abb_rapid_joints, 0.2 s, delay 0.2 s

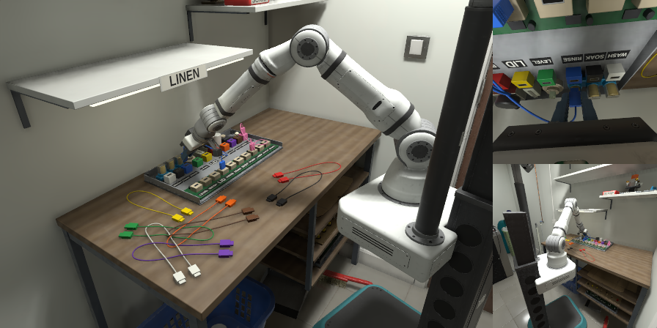R joints -36 45 88 122 -16 -107, 685 398 82, 62 18 -76, -27 96 0, 21. Torso joints 471. Base. Camera -374 918 651, 71 -53 -47, -61 -79 -4
MoveAbsJ [-36.4,44.9,88.4,121.7,-15.6,-106.7], vmax, fine, tool0;
g_MoveTo 20.6;
Set_torso [471.2];
Set_base [0.0,0.0,0.0];

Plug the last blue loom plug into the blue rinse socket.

MoveAbsJ [-36.6,46.3,88.8,117.5,-15.0,-102.3], vmax, fine, tool0;
g_MoveTo 0.0;
Set_base [0.1,0.0,0.0];
